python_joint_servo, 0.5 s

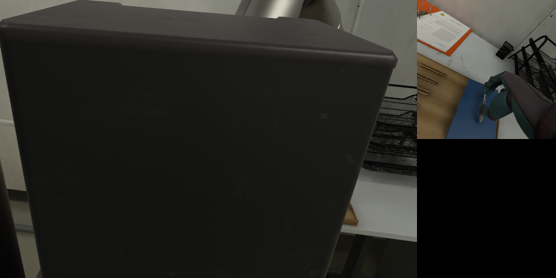R joints 30 46 -21 88 -109 -38 98, 534 -342 110, 1 12 -99, 97 -22 -2, 29, tips 15 25 124, 24 69 126, 6 69 126, -10 40 66, -22 39 60. Torso joints 626. Base. Camera -255 5 538, 90 -7 -44, -4 -100 8
arm.servo_j([0.529, 0.806, -0.368, 1.536, -1.900, -0.668, 1.717])
arm.gripper.move(0.029)
arm.move_thumb(0.015, 0.025, 0.124)
arm.move_index(0.024, 0.069, 0.126)
arm.move_middle(0.006, 0.069, 0.126)
arm.move_ring(-0.010, 0.040, 0.066)
arm.move_little(-0.022, 0.039, 0.060)
torso.move(0.626)
base.move(0.000, 0.000, 0.000)

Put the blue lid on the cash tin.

arm.servo_j([0.626, 0.898, -0.337, 1.347, -2.034, -0.975, 1.502])
arm.move_thumb(0.015, 0.024, 0.124)
arm.move_middle(0.006, 0.069, 0.125)
arm.move_ring(-0.010, 0.040, 0.065)
arm.move_little(-0.021, 0.039, 0.060)
